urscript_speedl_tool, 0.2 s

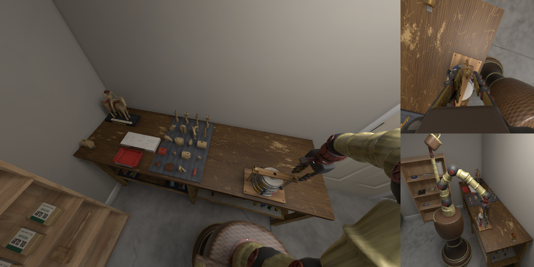R 506 703 279, 0 100 0, 12 0 -99, 28. Base. Head 16 52. Camera 1767, 0 79 61, 100 0 0

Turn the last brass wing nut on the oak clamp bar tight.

speedl(in_tool([0.004, 0.091, -0.006, 0.00, 0.00, 0.00]), a=5)
rq_move(228)
set_base([0.000, 0.000, 0.00])
set_head([0.00, 0.00])
